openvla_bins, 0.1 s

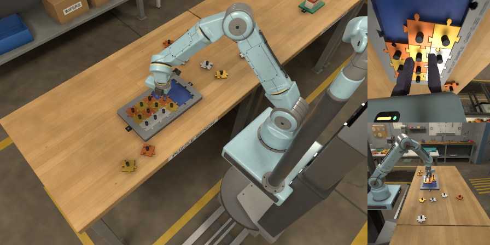R -86 -111 1247, -1 55 84, 89 38 -24, 26. Base. Camera 1060, 1 -55 -84

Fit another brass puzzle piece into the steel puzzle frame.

122 140 118 128 129 130 93 128 128 128
